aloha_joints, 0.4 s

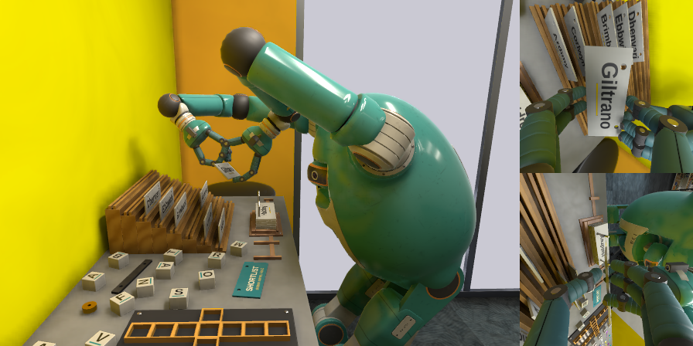R joints 111 61 -72 86 143 -104 -113, 417 -123 185, -67 29 -68, -71 3 71, 11, tips 0 -15 145, 12 14 147, -12 13 146. L joints 149 28 -91 128 -107 88 115, 396 -69 173, 71 -5 -71, 66 -30 69, 54, tips 0 36 146, 12 -36 147, -12 -35 147. Torso joints 386. Base. Camera 367 946 414, -5 -97 -24, -100 6 -1
[2.596, 0.495, -1.588, 2.234, -1.867, 1.535, 2.012, 0.43, 0.000, 0.036, 0.146, 0.012, -0.036, 0.147, -0.012, -0.035, 0.147, 1.944, 1.070, -1.261, 1.504, 2.491, -1.816, -1.980, 0.09, 0.000, -0.015, 0.145, 0.012, 0.014, 0.147, -0.012, 0.013, 0.146, 0.386, 0.000, 0.000, 0.000]

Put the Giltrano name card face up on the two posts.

[2.564, 0.499, -1.540, 2.218, -1.717, 1.492, 2.026, 0.41, 0.000, 0.034, 0.145, 0.012, -0.034, 0.147, -0.012, -0.034, 0.146, 1.987, 1.142, -1.252, 1.555, 2.340, -1.809, -2.028, 0.09, 0.000, -0.015, 0.145, 0.012, 0.014, 0.147, -0.012, 0.013, 0.146, 0.387, 0.000, 0.000, 0.000]
